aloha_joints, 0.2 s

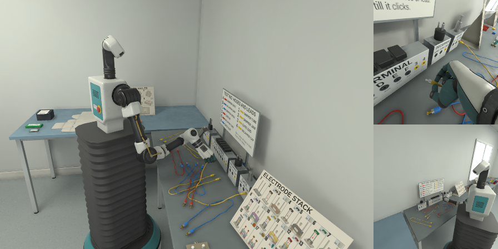R joints 2 17 99 -23 -82 105, 434 -436 65, 42 -3 -91, -8 -100 0, 0, tips 18 35 106, 19 55 108, 6 46 62, -10 43 56, -22 42 51. Torso joints 418. Base. Camera -600 -1321 846, 63 69 -37, 75 -66 4
[0.026, 0.301, 1.723, -0.395, -1.435, 1.835, 0.00, 0.018, 0.035, 0.106, 0.019, 0.055, 0.108, 0.006, 0.046, 0.062, -0.010, 0.043, 0.056, -0.022, 0.042, 0.051, 0.418, 0.000, 0.000, 0.000]

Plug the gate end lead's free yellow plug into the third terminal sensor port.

[0.179, 0.228, 1.513, -0.525, -1.547, 2.027, 0.00, 0.020, 0.047, 0.100, 0.022, 0.044, 0.101, 0.007, 0.046, 0.062, -0.010, 0.043, 0.055, -0.022, 0.042, 0.051, 0.419, 0.000, 0.000, 0.000]
